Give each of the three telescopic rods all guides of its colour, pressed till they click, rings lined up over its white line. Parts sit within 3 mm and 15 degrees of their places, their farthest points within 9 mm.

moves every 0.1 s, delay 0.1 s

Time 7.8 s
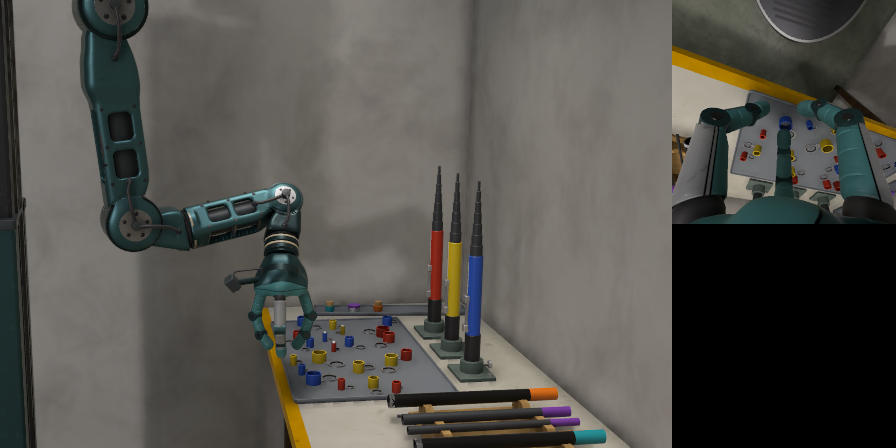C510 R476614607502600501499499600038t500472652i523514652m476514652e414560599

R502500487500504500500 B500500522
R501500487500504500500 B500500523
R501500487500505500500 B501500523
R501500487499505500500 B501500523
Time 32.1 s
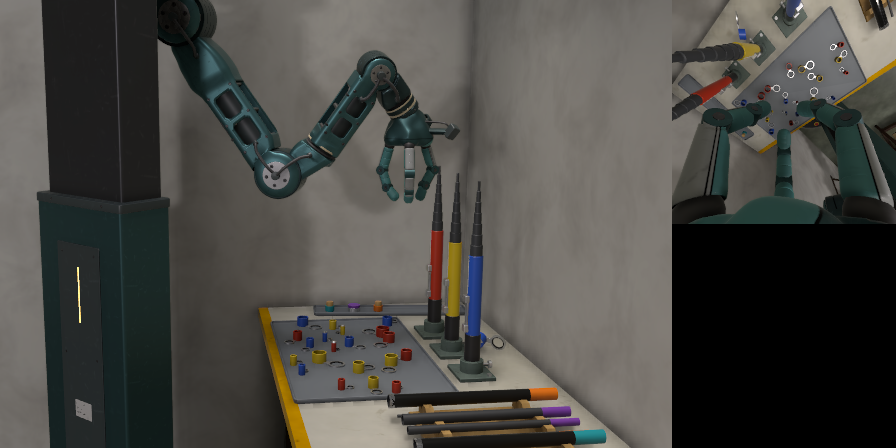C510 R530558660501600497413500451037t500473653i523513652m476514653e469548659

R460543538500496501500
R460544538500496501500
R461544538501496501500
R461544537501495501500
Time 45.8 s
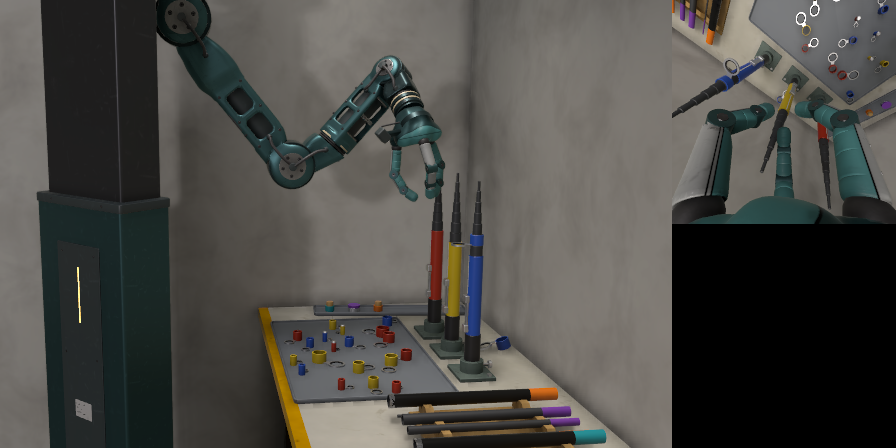C510 R540557660520598492474513596030t500478652i521512653m479512653e476543672

R485552546503496504500t500499500
R486552546503497505500
R488552545503497506500
R490553545502498507500
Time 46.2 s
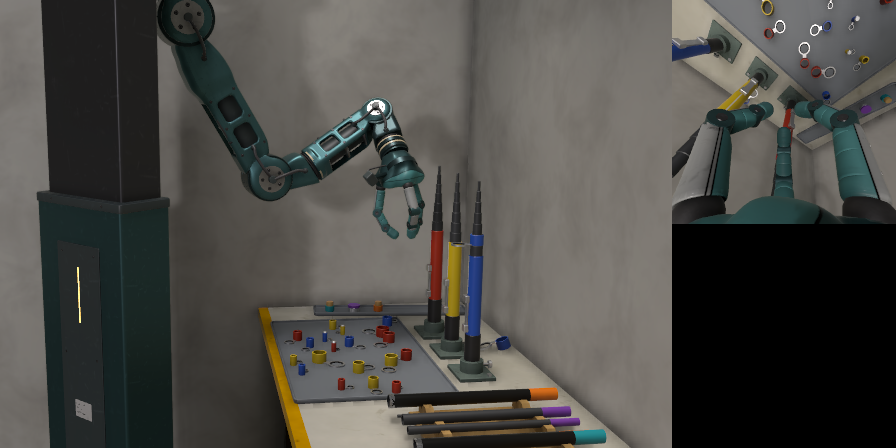C510 R533579680514599497467508594030t500476652i520512653m479512653e463550678

R492553544502499507500
R493552542502499506500
R494551539501499505500
R494548532501499504500
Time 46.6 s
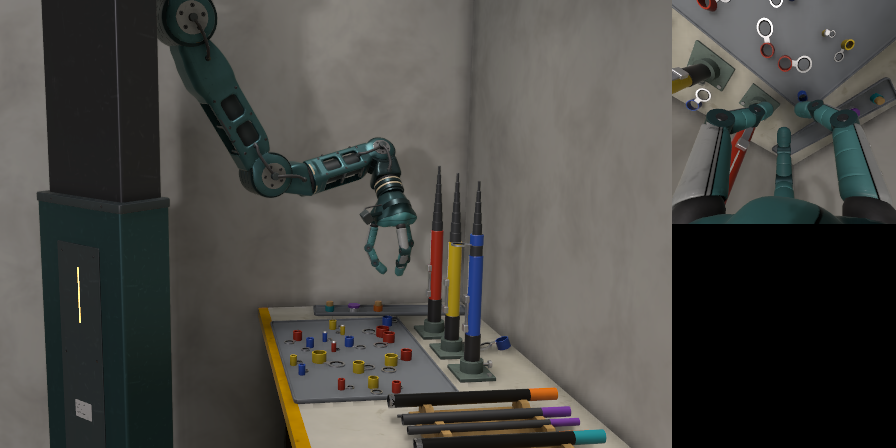C510 R529603699504600499465503594031t500476652i520512653m479512653e462549684

R495542524502499503500
R497533514501500502500
R498523505
R499513501
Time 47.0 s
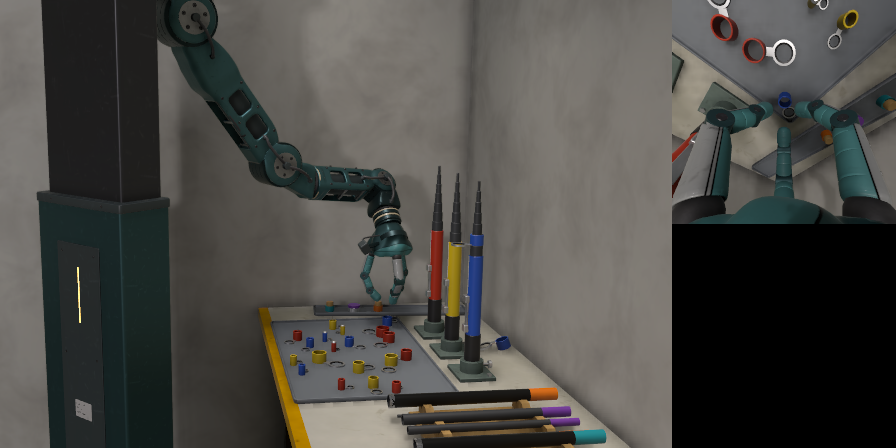C510 R527619708500600499464501593031t500476652i520512653m479512653e466545691

R500506500501500500500
hold
R500501499
hold
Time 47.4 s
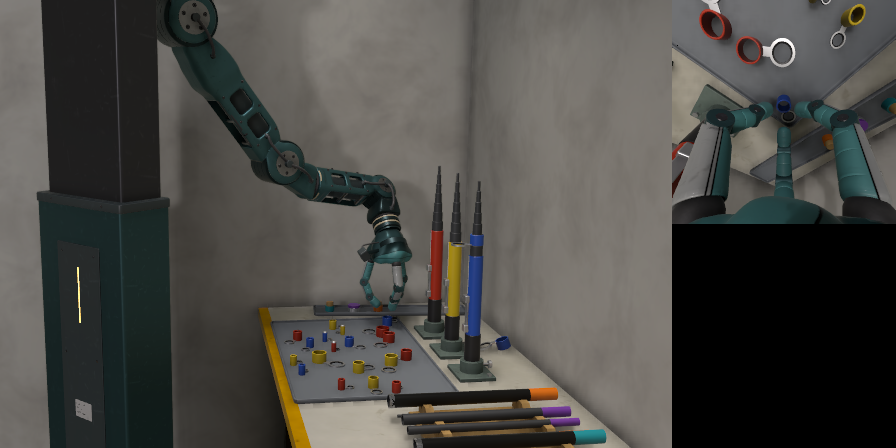C510 R527622708500600500464500593031t500476652i520512653m479512653e467544691

hold
R500503500
R500508500500499500500
R501514500
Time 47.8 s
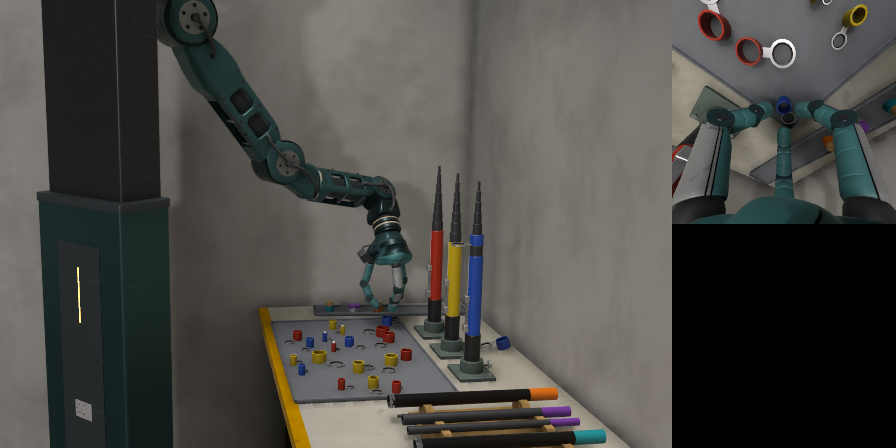C510 R527623708500600500464500593031t500476652i520512653m479512653e468544692

R500518500t500503500i497498500m503498500
R500516500t500505500i495497500m505497500
R500510500t500505500
R500504500t500502500i497498499m503498499
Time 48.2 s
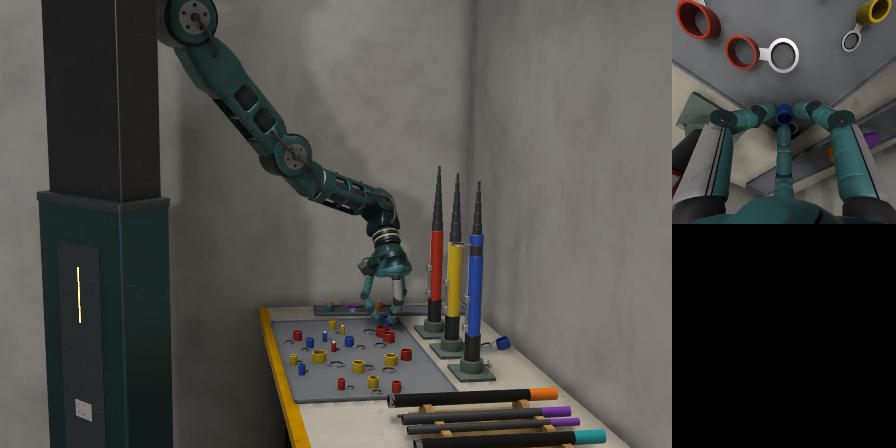C510 R527630708500600500464500593024t500480653i517510653m482510653e471541694

Rt500505498i493496497m507496497
R500500500t500502499i497498499m502499499
Rt500505498i494496497m506497497
Rt500507497i490494495m509495495
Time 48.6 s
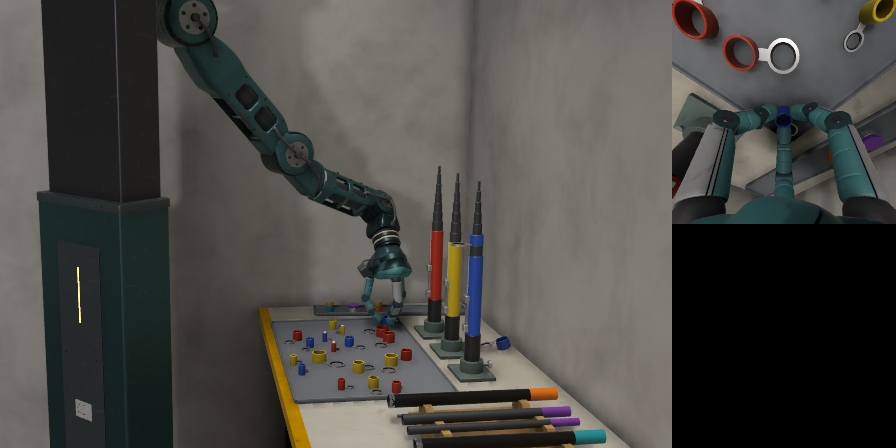C510 R527631708500600500464500593018t500482652i515509652m485509652e472540694

Rt500508496i489494494m511494494
R500497500t500508497m510494495
R500493500
R500484499500501500500t500507497
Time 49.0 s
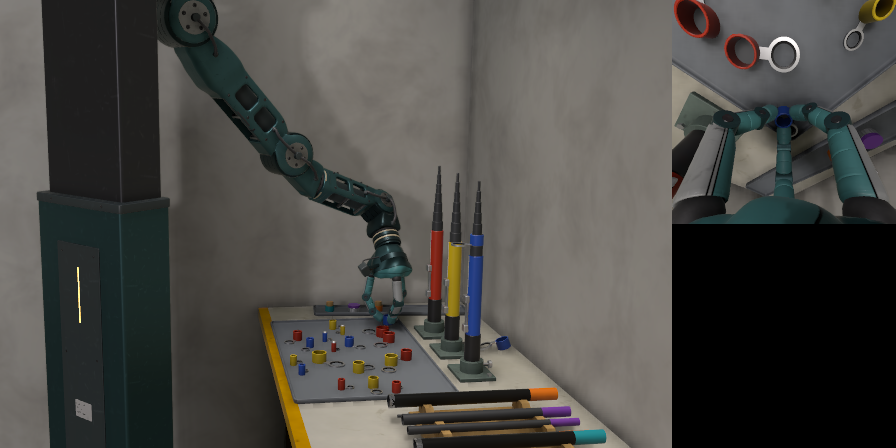C510 R527630708500600500464500593016t500483652i514508652m486508651e472540694

R500476497502504499500
R499472491507514496500
R499471485512525493500
R499470480516532492500
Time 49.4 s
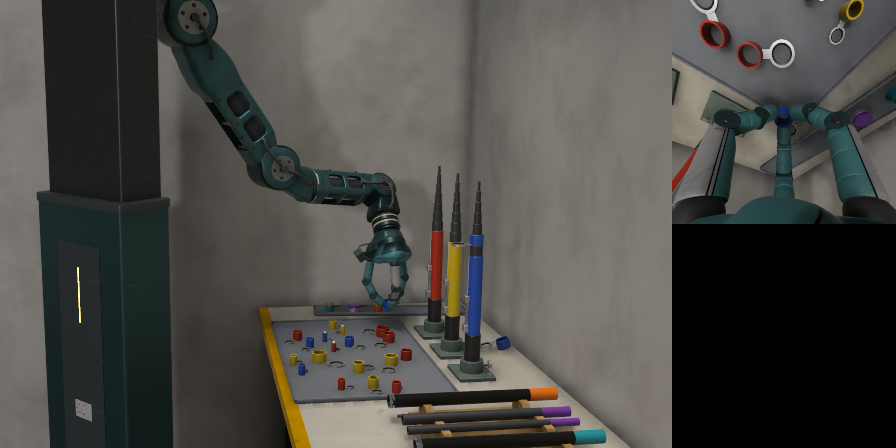C510 R527619706505600507477494597016t500483652i514508652m486508651e465546689

R500471477519536491500
R500472475521538490500
R500471474521539490500
R502471474522539490500
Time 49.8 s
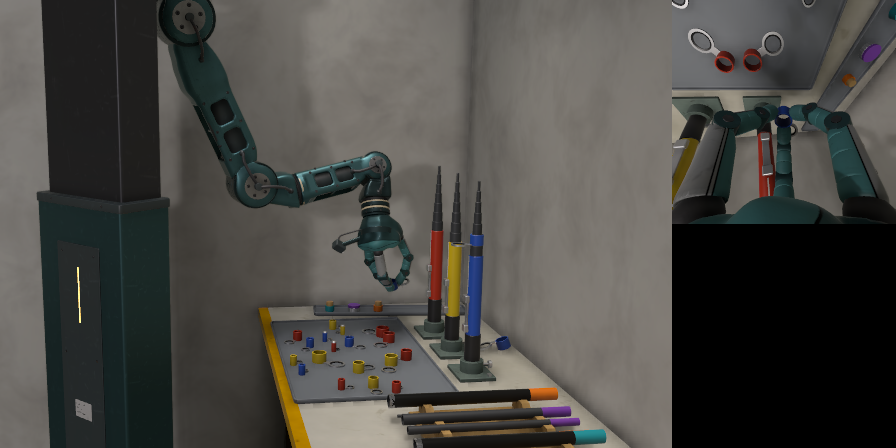C510 R528606696529592526527466590016t500483652i514508652m486508651e456554677

R504471474522539490500
R505471474522539490500
R506470474522539491500
R508469474522539493500
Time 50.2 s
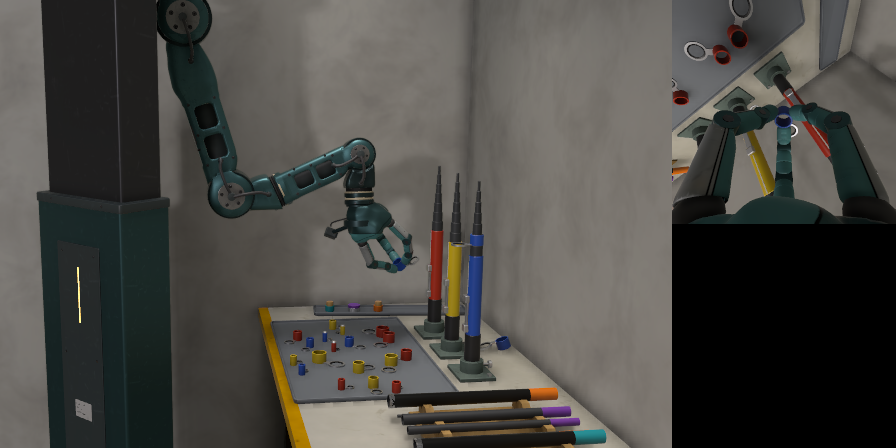C510 R530593685559576529561435545016t500483652i514508652m486508651e446558668

R509469474523540494500
R510469474523540495500
R511467475524539497500
R511466474524538499500
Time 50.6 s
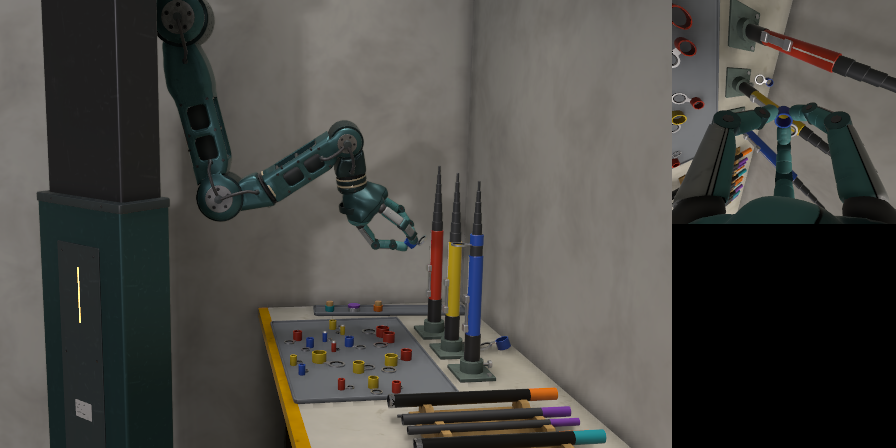C510 R535579673577563511564425481016t500483652i514508652m486508651e442558665

R512466474524538500500
R513466473525538502500
R514466473525537504500
R514465473525537505500
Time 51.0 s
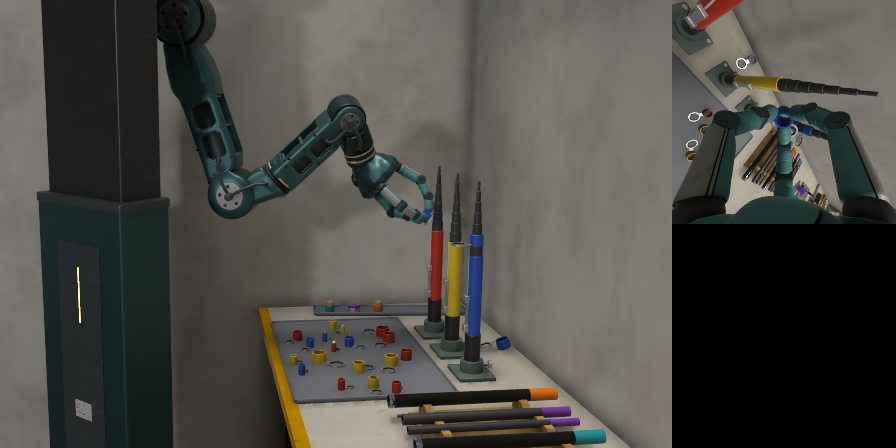C510 R540563661576564490537444426016t500483652i514508652m486508651e449557662

R515464472525536507500
R517465472525535509500
R518466471525535512500
R520468472524534515500
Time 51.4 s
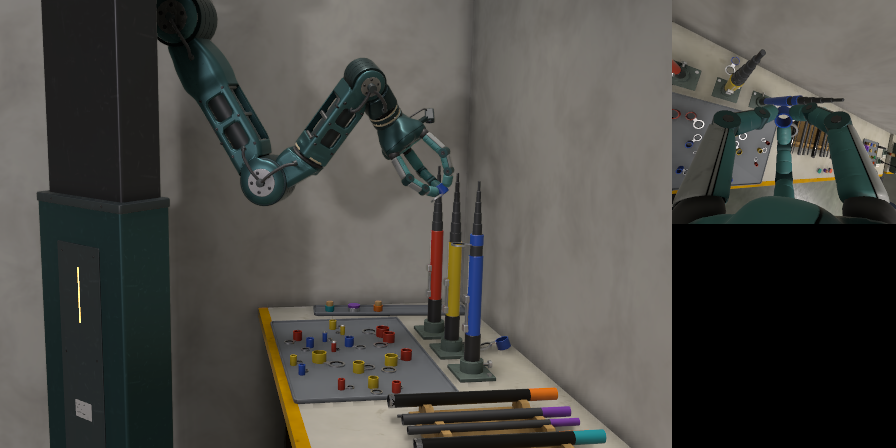C510 R547548649559579480494479402016t500483652i514508652m486508651e466549655

R523471473522531518500
R524477476519526521500
R524484479516521522500
R522492483513515521500
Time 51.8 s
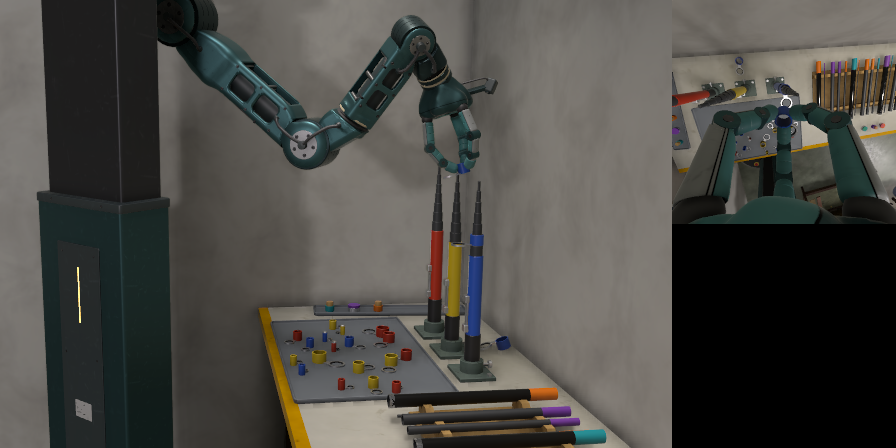C510 R556537638525596489455501411016t500483652i514508652m486508651e486531645

R518498487510511518500
R511504493506507512500
R505508497503503506500
R501508499
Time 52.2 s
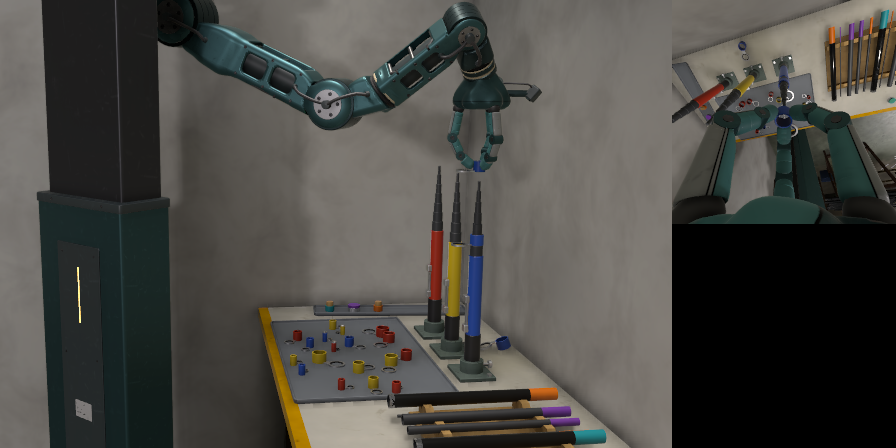C510 R562537633500600500442500419016t500483652i514508652m486508651e497512639

R500504500
hold
hold
R500504500t500506497i491495495m508495496
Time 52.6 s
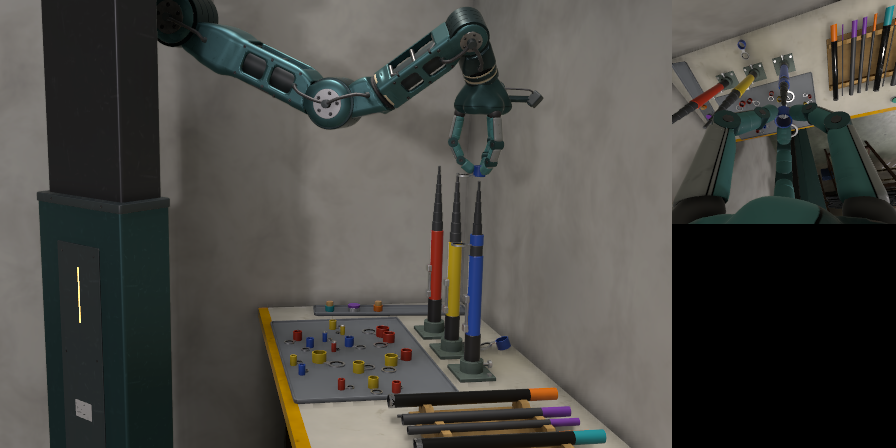C510 R562539633500600500442500419016t500483652i514508652m486508651e497512639

R500509500t500505498i493496497m506497498
R499516500t500504499i494497498m505497499
R499522500t500503499i495498498m504498499
R500529500i496498498m503498499
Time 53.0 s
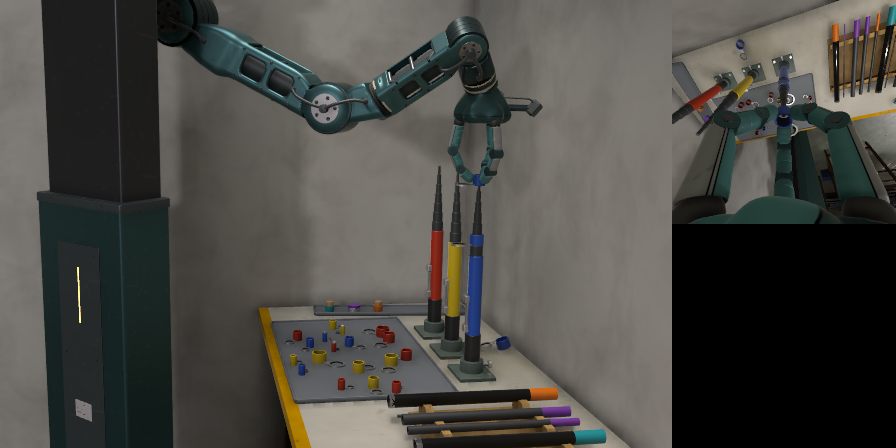C510 R562544633500600500442500419017t500483652i514508652m485509652e496514639

R500533500t500502499i496498498
R500530500i496499499
R500525500i497499499m502499499
R500520500t500502499
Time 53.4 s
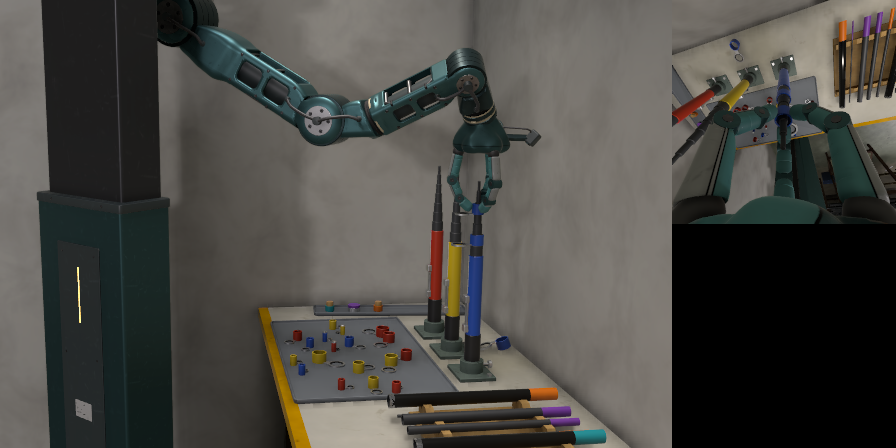C510 R562557633500600500442500419018t500482652i515508652m485509652e493520640

R499515500
R500511500i497499498
R500510500t500501500i498499499m502499499
R500507500i499500500m501500500
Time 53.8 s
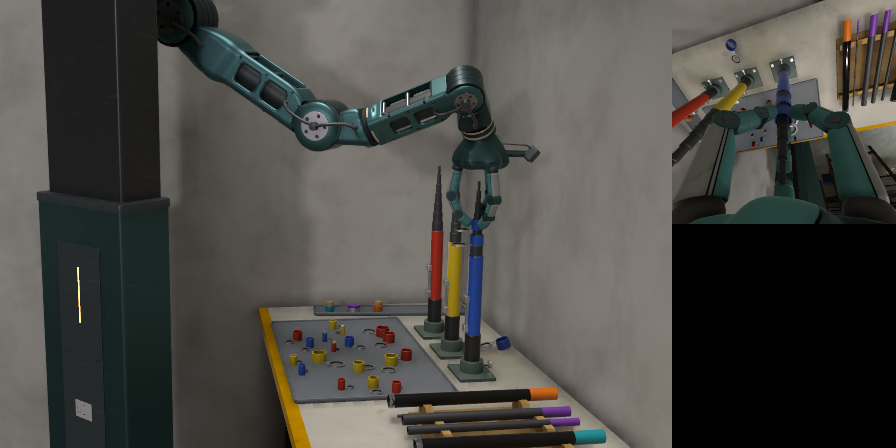C510 R562563633500600500442500419018t500482652i515508652m485509653e492522640

R500503500t500499500i501500500m499500500
Rt500499500i501501500m499501500
R500499500t500498500i502501500m498501500
R500494501t500497500i503501500m497502500
R500489501t500496500i505503500m496502500
